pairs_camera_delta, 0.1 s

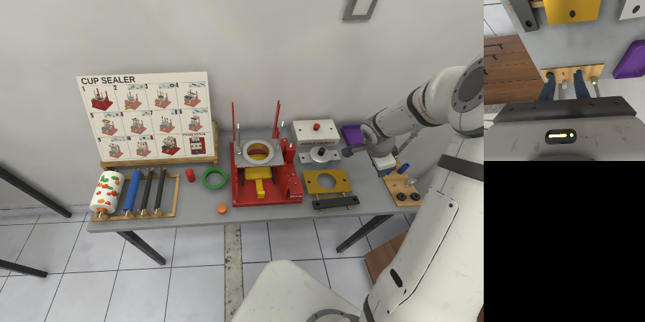R 459 26 744, 45 50 74, -6 -81 59, 35. Base. Head 36 53. Camera 736, 0 -60 -80

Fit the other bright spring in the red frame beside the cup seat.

position x=+56 y=+6 z=+8 rotation rx=+0.1 ry=+0.2 rz=-0.2 | base forward=+0 left=+0 turn_left=+0.0
